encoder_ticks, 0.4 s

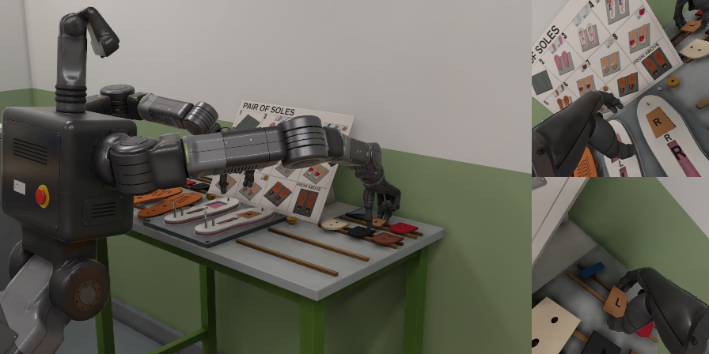R joints 106 38 -123 57 104 -35 12, 704 -340 18, 0 0 -100, 99 10 1, 56, tips 15 12 124, 24 82 126, 6 83 125, -10 40 66, -21 39 60. L joints 103 18 -94 104 58 -84 88, 511 -10 91, 0 1 -100, -100 2 0, 72, tips 15 -3 125, 24 -90 125, 6 -90 126, -10 -40 66, -21 -39 59. Torso joints 215. Base. Camera -690 -1274 582, 70 67 -26, 69 -72 -1
3251,2480,653,2691,3233,1650,2183,56,15,12,124,24,82,126,6,83,125,-10,40,66,-21,39,60,3220,2255,978,3233,2705,1089,3046,72,15,-3,125,24,-90,125,6,-90,126,-10,-40,66,-21,-39,59,215,0,0,2048

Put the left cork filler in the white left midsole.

3251,2482,651,2695,3231,1652,2187,36,15,16,124,24,78,126,6,79,125,-10,40,66,-21,38,59,3221,2454,961,3310,2707,1184,2924,72,15,-3,125,24,-90,125,6,-90,125,-10,-41,66,-21,-39,59,216,0,0,2048
